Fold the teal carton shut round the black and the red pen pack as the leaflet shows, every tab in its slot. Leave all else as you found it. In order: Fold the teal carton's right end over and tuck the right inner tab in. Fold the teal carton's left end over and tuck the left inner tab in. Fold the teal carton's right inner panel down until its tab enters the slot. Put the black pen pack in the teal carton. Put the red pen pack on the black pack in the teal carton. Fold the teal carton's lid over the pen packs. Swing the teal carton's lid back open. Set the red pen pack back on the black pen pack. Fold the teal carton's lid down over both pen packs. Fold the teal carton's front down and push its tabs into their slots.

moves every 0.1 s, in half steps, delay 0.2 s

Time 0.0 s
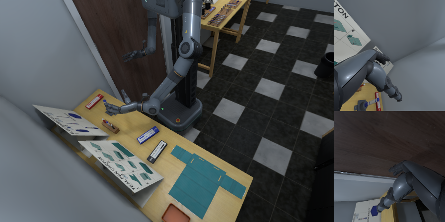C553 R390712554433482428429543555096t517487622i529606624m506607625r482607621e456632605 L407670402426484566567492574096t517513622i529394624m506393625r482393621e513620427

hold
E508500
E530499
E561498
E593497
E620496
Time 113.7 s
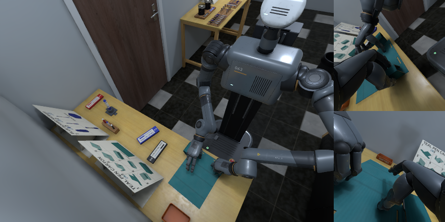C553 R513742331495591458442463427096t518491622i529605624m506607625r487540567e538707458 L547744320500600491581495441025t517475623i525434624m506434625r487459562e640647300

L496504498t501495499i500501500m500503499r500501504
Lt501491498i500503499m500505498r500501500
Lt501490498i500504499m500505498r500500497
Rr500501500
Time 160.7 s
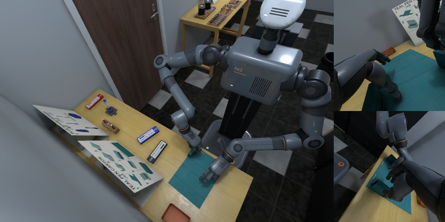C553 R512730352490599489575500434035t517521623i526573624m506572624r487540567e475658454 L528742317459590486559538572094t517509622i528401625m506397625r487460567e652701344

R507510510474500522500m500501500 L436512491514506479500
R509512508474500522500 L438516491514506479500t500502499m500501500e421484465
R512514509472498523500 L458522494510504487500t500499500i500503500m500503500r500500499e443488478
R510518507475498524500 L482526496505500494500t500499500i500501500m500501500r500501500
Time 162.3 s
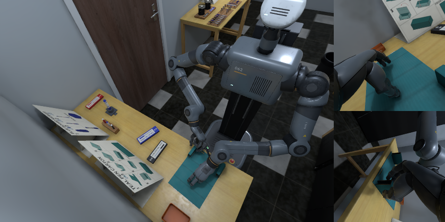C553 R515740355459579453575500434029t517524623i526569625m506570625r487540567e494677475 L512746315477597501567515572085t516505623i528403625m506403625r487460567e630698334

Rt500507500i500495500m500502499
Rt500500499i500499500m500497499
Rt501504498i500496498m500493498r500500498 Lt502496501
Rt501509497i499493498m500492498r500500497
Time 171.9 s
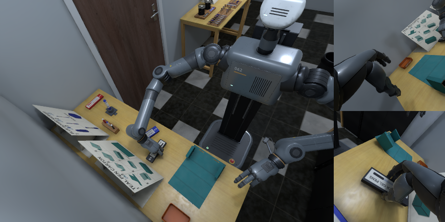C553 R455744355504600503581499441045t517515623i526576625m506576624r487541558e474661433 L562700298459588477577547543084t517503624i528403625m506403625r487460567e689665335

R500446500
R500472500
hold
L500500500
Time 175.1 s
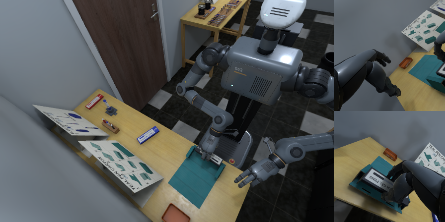C553 R531728336498600490437491423045t517515623i526576625m506576624r487542557e506700439 L563700298459588477577547543084t517503624i528403625m506403625r487460567e689665335

R498552501503500498500e501500504
R501544502e502502503
R501536502502500499500
R500528500
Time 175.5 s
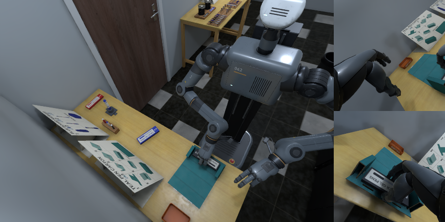C553 R530741335502600495438498422045t517514623i526576625m506576624r487542557e505699439 L563700298459588477577547543084t517503624i528403625m506403625r487460567e689665335

R500516500
hold
hold
Rt500507500i500496500m500497500 L532496493499494498500t499496500i500505500m500505500
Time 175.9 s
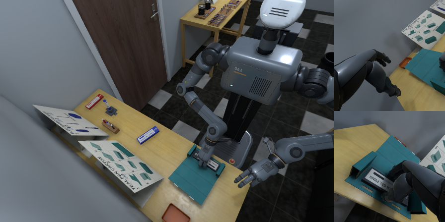C553 R530746335503600496438499422045t517514623i526576625m506576624r487542557e506700440 L562700298459588477577547543084t517503624i528403625m506403625r487460567e689665335

Rt500499500i500499500m500499500 L565490483499488498500
R500498500i500501500m500501500 L577488482500486500500t500496500
R500494500t500499500i500502500m500502500 L577490482502486499500t500497500r500500499
R500472500498500501500t500499500i500503500m500503500 L576490481502486499500t500492501i500504501m500504500r500500497
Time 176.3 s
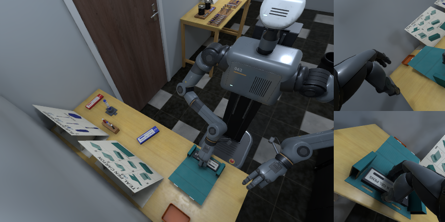C553 R530746335503600496438499422047t517513624i526576625m506576625r487542557e506700440 L572699295461588474574547548076t517500624i528408625m506408625r487460567e694661340

R500450500497500502500t500498500i500503500m500503500 L574490479500484500500t500499500i500501500m500501500r500500499
R500434503495500504500t500493500i501509500m500508500r500499504 L574488482500484500500m500499500r500500501
R496426508492498506500t500495500m500508500r500499505e484490505 L575488483499486498500t500503499e525466559
R483432528484486509500r500499505e464472545 L577490482499486498500i500499500m500499500
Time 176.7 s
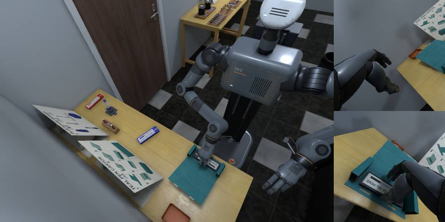C553 R530741335502600495438497422051t517511624i526579625m506579625r487542557e506700440 L586697292463589471569546555068t517495624i527410625m506410625r487460565e702654353

R469444551477472512500r500499505e448450594 L577490479502484499500
R456462571472464513500r500499504e443422633 L574488482502484499500
R452474579470458513500r500500503 L572488483499486498500
R452478579468456514500 L574488482499486498500
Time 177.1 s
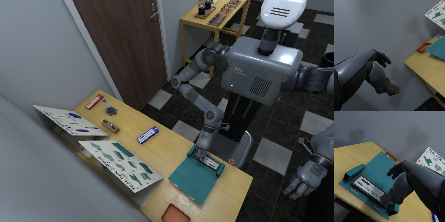C553 R526726341497598483447484417064t516507624i527587625m506587625r487540563e499694450 L604694287467589468563546563073t517498623i528409625m506408625r487460567e707647367

R457480575468456514500r500500501 L576490481500486500500e501500557
R469486561474462512500e521408597 L562492483500488500500e499520551
R478494547480470507500e549464575 L544494489500490500500e496520538
R477496540484476505500 L537496489500492497500e497518532
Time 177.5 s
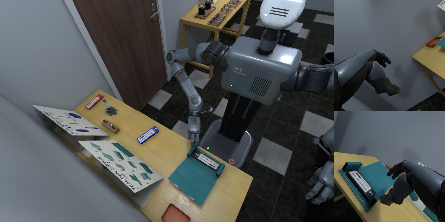C553 R514719358496590456481456412064t516506624i527587625m506587625r487540566e492668481 L622691283471589464556546569073t517498623i528409625m506408625r487460567e709643379

R476500541488480507500 L534496492500494497500e495512524
R481504532 L520496497500496500500e498508517
R491506514 Le498504504
hold
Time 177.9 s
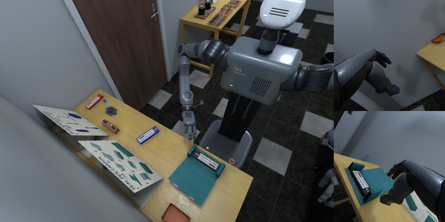C553 R510717365499584446498446416064t516506624i527587625m506587625r487540567e512670496 L629690281473589463553545572073t517498623i528409625m506408625r487460567e708646386

hold
L499500498
hold
R501498502
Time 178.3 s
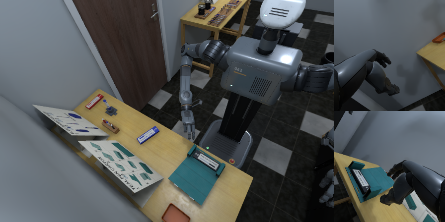C553 R509718367499584445499445416064t516506624i527587625m506587625r487540566e517672498 L630690280474589463552545573073t517498623i528409625m506408625r487460567e708647387

R501498502
hold
hold
hold
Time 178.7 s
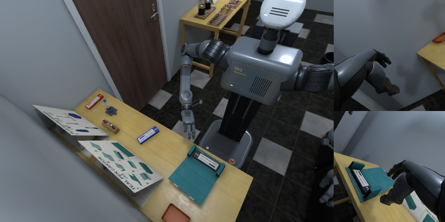C553 R509717367499584445499445416064t516506624i527587625m506587625r487540566e517671498 L630690280474589463552545573073t517498623i528409625m506408625r487460567e708647387

B500500499
B500500495
B500500489
B500500481
B500500474
B500500468
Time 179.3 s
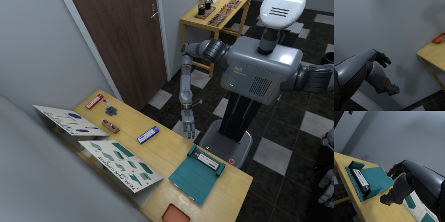C553 R509717368499584445498445416064t516506624i527587625m506587625r487540566e518671499 L628690280473589463553545572073t517498623i528409625m506408625r487460567e707647385

R498500501 L497500500 B500500462
B500500455
B500500449
B500500444
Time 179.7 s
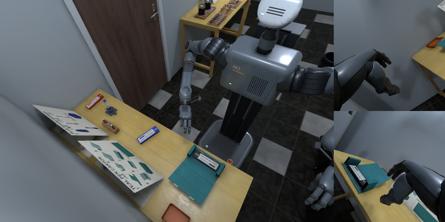C553 R505717376494584446491445417064t516506624i527587625m506587625r487540566e526671507 L617690278470589466558545567073t517498623i528409625m506408625r487460567e703647375

B500500440
B500500435
B500500430
B500500426
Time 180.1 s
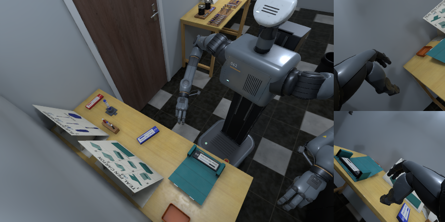C553 R498717394484584448476445420064t516506624i527587625m506587625r487540566e541671518 L590690277465589472570545556073t517498623i528409625m506408625r487460567e694647358

R501500503 B500500423
L497500501 B500500421
R500500500 B500500418
B500500417
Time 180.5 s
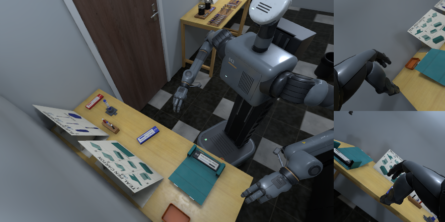C553 R494718417473584452459445427064t516506624i527587625m506587625r487540566e564672528 L558690283459589480580545539073t517498623i528409625m506408625r487460567e678647339

B500500416
B500500416
B500500417
B500500418
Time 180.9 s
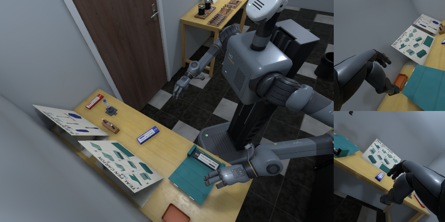C553 R497718443462584461442445440064t516506624i527587625m506587625r487540566e592672533 L525690298456589491587545518073t517498623i528409625m506408625r487460567e654647322

B500500419
B500500421
B500500425
B500500428
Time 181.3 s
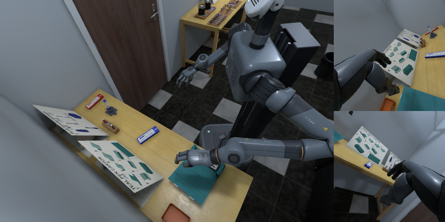C553 R505718468454584471429445456064t516506624i527587625m506587625r487540566e620672532 L496690320455589502589545495073t517498623i528409625m506408625r487460567e628647311

B500500432
B500500436
L501500497 B500500441
B500500447
